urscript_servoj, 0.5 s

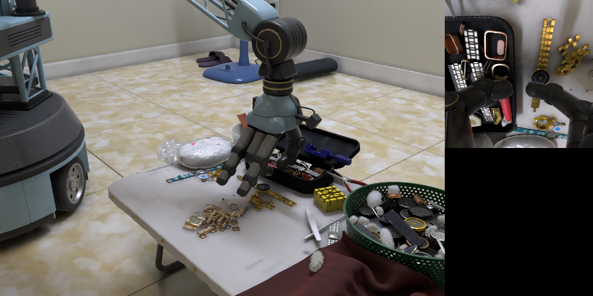R joints -91 77 -36 50 40 62 103, 261 879 283, 0 0 -100, 74 -68 0, 17, tips 0 -21 157, 30 122 159, 0 20 160, -30 123 159. Torso joints 29. Camera 1135 874 723, -91 -11 -41, -12 99 -1
servoj([-1.5870, 1.3506, -0.6245, 0.8670, 0.6952, 1.0865, 1.8036])
rq_move(227)
set_thumb([0.000, -0.021, 0.157])
set_index([0.030, 0.122, 0.159])
set_middle([0.000, 0.020, 0.160])
set_ring([-0.030, 0.123, 0.159])
set_torso([0.029])

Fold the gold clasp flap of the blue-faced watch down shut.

servoj([-1.5830, 1.3396, -0.6216, 0.8946, 0.6944, 1.0735, 1.7858])
rq_move(229)
set_thumb([0.000, -0.020, 0.156])
set_index([0.030, 0.126, 0.156])
set_ring([-0.030, 0.125, 0.156])
